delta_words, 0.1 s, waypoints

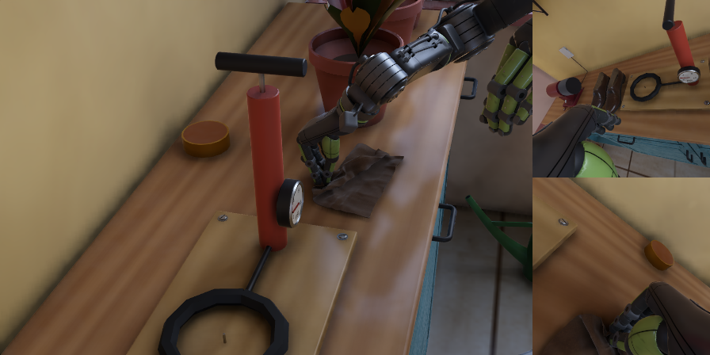R 56 684 1004, 3 100 -1, -90 3 43, 0, tips 15 39 126, 21 51 126, 4 50 126, -13 47 122, -28 49 110. L 278 379 679, 0 100 0, 94 0 35, 96, tips 15 12 123, 21 -106 124, 4 -106 125, -13 -107 122, -28 -104 102. Camera 700, -3 56 83, 100 6 0

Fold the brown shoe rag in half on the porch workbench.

R right 3 down 4 near 1 tipnear 1t503525490i498485494m501495496r500499499l500500500 L left 1
